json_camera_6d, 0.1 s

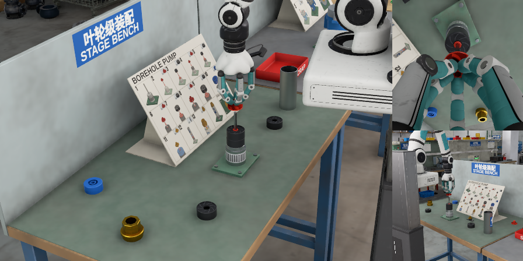R 111 -91 1642, 4 87 49, -37 47 -80, 11, tips 0 -13 146, 13 -4 146, 8 11 147, -8 11 147, -12 -4 147. Base. Camera 951, -5 -87 -49
{"arm": {"position": [0.111, -0.091, 1.642], "rotation": [0.929, 0.146, -0.340, -0.368, 0.472, -0.801], "gripper": 0.011, "thumb": [0.000, -0.013, 0.146], "index": [0.013, -0.004, 0.146], "middle": [0.008, 0.011, 0.147], "ring": [-0.008, 0.011, 0.147], "little": [-0.012, -0.004, 0.147]}, "base": [0.000, 0.000, 0.000]}

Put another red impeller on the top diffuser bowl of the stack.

{"arm": {"position": [0.112, -0.083, 1.647], "rotation": [0.926, 0.171, -0.336, -0.376, 0.454, -0.807], "gripper": 0.000, "thumb": [0.000, -0.003, 0.140], "index": [-0.001, 0.002, 0.138], "middle": [-0.002, -0.001, 0.138], "ring": [0.002, -0.002, 0.137], "little": [0.002, 0.001, 0.138]}, "base": [0.000, 0.000, 0.000]}
